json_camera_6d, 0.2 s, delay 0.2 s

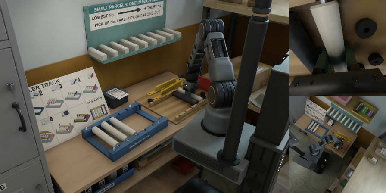R 277 -7 1628, 0 86 51, 72 -36 60, 31. Base. Camera 852, 1 -86 -51
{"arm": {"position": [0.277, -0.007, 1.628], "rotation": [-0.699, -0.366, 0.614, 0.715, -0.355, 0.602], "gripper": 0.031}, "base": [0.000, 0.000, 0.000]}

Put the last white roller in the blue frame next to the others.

{"arm": {"position": [0.273, -0.044, 1.602], "rotation": [-0.699, -0.366, 0.614, 0.715, -0.354, 0.603], "gripper": 0.000}, "base": [0.000, 0.000, 0.000]}
